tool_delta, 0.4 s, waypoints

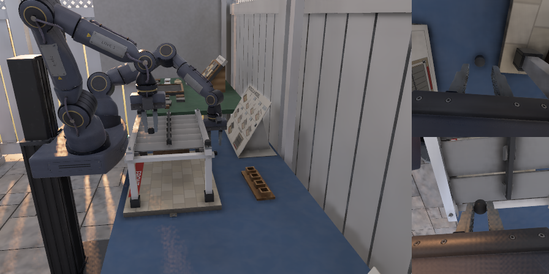R -192 358 1037, 1 100 0, 99 -1 11, 21. L 31 587 1465, 0 100 0, -99 0 -10, 38. Base. Camera 1428, -1 35 94, 100 2 0

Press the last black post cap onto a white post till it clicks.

R460428518501500500479 L500499499500500500500 B500500500
